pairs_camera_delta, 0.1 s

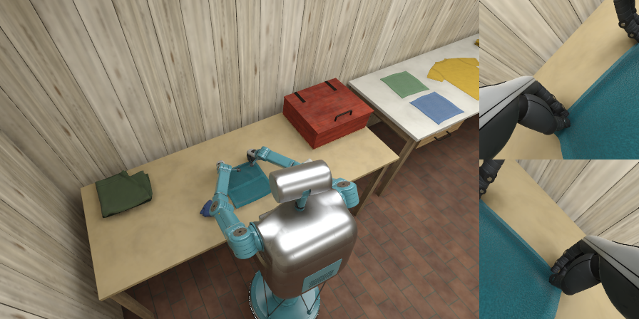R 77 12 1875, 0 58 82, -50 -71 50, 0, tips 16 42 122, 21 57 125, 4 55 124. L -106 83 1825, 1 57 82, 37 76 -53, 0, tips 14 -37 125, 20 -51 126, 4 -52 126. Base. Camera 2299, -4 -62 -78

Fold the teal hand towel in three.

R: position x=+2 y=-1 z=-9 rotation rx=+0.5 ry=+0.3 rz=+0.4 thumb thumb_x=+1 thumb_y=+11 thumb_z=-4 index index_x=-1 index_y=-10 index_z=-4 middle middle_x=+1 middle_y=-3 middle_z=-1 | L: position x=+0 y=+0 z=-9 rotation rx=+0.5 ry=-0.4 rz=+0.3 thumb thumb_x=+2 thumb_y=-21 thumb_z=-8 index index_x=-1 index_y=+16 index_z=-7 middle middle_x=+1 middle_y=+7 middle_z=-4 | base forward=+0 left=+0 turn_left=+0.0
